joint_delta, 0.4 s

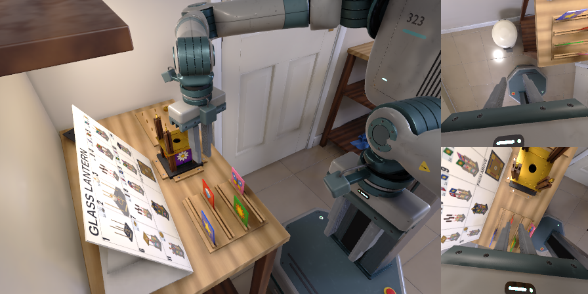R joints 75 43 -77 115 82 -97 144, 542 -203 167, 0 1 -100, -96 -28 0, 22. L joints 88 38 -94 138 85 -88 104, 407 141 178, 0 0 -100, 6 -100 0, 46. Torso joints 755. Base. Camera 719 265 630, -33 -67 -66, -90 45 -1

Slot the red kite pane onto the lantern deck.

R460452486480445517653500 B500500500
